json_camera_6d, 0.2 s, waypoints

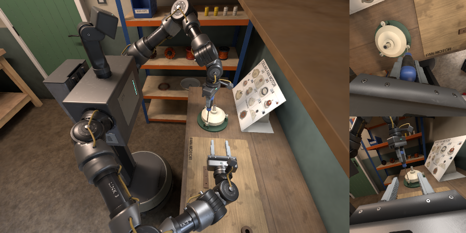R 196 119 724, 9 -72 68, 99 4 -10, 50. L 189 -73 893, 6 68 73, -58 62 -53, 29. Base. Camera 1628, -4 -68 -73
{"right": {"position": [0.196, 0.119, 0.724], "rotation": [-0.042, -0.688, -0.724, 0.995, 0.040, -0.096], "gripper": 0.050}, "left": {"position": [0.189, -0.073, 0.893], "rotation": [0.812, 0.394, -0.431, -0.581, 0.615, -0.532], "gripper": 0.029}, "base": [0.000, 0.000, 0.000]}

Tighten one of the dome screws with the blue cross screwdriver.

{"right": {"position": [0.196, 0.119, 0.724], "rotation": [-0.042, -0.688, -0.724, 0.995, 0.040, -0.096], "gripper": 0.050}, "left": {"position": [0.190, -0.073, 0.894], "rotation": [0.435, 0.639, -0.634, -0.899, 0.350, -0.263], "gripper": 0.000}, "base": [0.000, 0.000, 0.000]}
